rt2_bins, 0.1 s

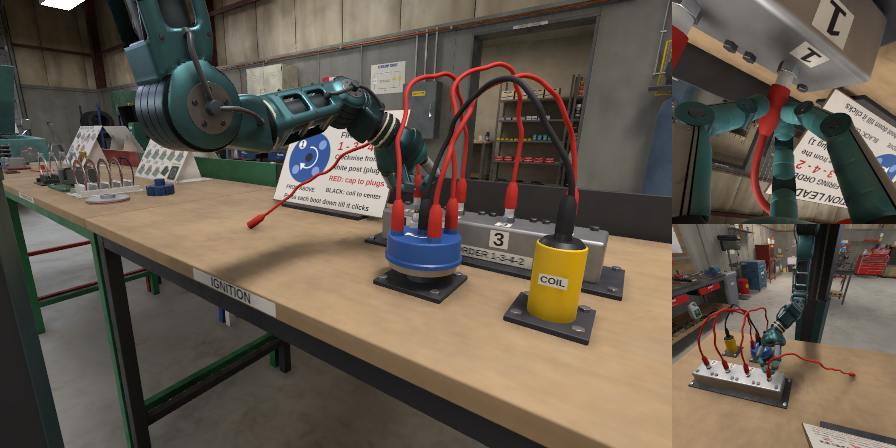R 562 174 126, 63 44 -64, -55 84 4, 7, tips 0 -23 150, 4 2 152, -6 3 153. Base. Camera 103 -427 234, 42 87 -25, 90 -43 0

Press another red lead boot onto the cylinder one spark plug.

0 128 128 129 128 128 128 198 128 128 128 128 128 128 128 128 128 128 128 128
